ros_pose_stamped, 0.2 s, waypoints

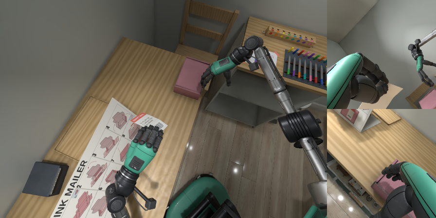R 591 -399 949, -26 7 -96, 65 75 -12, 96, tips 15 -12 123, 21 106 124, 4 106 126, -13 106 122, -28 104 102. L 560 -22 1076, 42 -80 -42, 1 47 -88, 0, tips 15 -41 123, 21 -53 125, 4 -51 125, -12 -51 121, -28 -50 109. Base. Camera 468 45 1570, 27 -25 -93, -64 -77 2
right_pose: {position: {x: 0.5910, y: -0.3988, z: 0.9494}, orientation: {x: -0.353, y: -0.926, z: 0.014, w: 0.135}}
right_gripper: {position: 0.0960}
right_thumb: {thumb_x: 0.0146, thumb_y: -0.0118, thumb_z: 0.1230}
right_index: {index_x: 0.0215, index_y: 0.1059, index_z: 0.1239}
right_middle: {middle_x: 0.0041, middle_y: 0.1059, middle_z: 0.1256}
right_ring: {ring_x: -0.0129, ring_y: 0.1062, ring_z: 0.1219}
right_little: {little_x: -0.0277, little_y: 0.1044, little_z: 0.1019}
left_pose: {position: {x: 0.5596, y: -0.0217, z: 1.0764}, orientation: {x: -0.105, y: 0.837, z: -0.505, w: 0.186}}
left_gripper: {position: 0.0000}
left_thumb: {thumb_x: 0.0151, thumb_y: -0.0412, thumb_z: 0.1230}
left_index: {index_x: 0.0213, index_y: -0.0526, index_z: 0.1249}
left_middle: {middle_x: 0.0035, middle_y: -0.0512, middle_z: 0.1250}
left_ring: {ring_x: -0.0123, ring_y: -0.0512, ring_z: 0.1207}
left_little: {little_x: -0.0275, little_y: -0.0496, little_z: 0.1092}
base: {forward: 0.0000, left: 0.0000, turn_left: 0.000}

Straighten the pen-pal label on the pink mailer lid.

right_pose: {position: {x: 0.5912, y: -0.3984, z: 0.9495}, orientation: {x: -0.354, y: -0.925, z: 0.015, w: 0.135}}
right_thumb: {thumb_x: 0.0146, thumb_y: -0.0120, thumb_z: 0.1235}
right_index: {index_x: 0.0214, index_y: 0.1062, index_z: 0.1247}
right_middle: {middle_x: 0.0041, middle_y: 0.1061, middle_z: 0.1256}
right_ring: {ring_x: -0.0129, ring_y: 0.1064, ring_z: 0.1219}
right_little: {little_x: -0.0276, little_y: 0.1045, little_z: 0.1019}
left_pose: {position: {x: 0.5430, y: -0.1212, z: 1.0280}, orientation: {x: -0.111, y: 0.835, z: -0.502, w: 0.196}}
left_gripper: {position: 0.0005}
left_thumb: {thumb_x: 0.0166, thumb_y: -0.0511, thumb_z: 0.1194}
left_index: {index_x: 0.0205, index_y: -0.0450, index_z: 0.1220}
left_middle: {middle_x: 0.0045, middle_y: -0.0473, middle_z: 0.1237}
left_ring: {ring_x: -0.0123, ring_y: -0.0510, ring_z: 0.1206}
base: {forward: -0.0002, left: 0.0006, turn_left: 0.000}
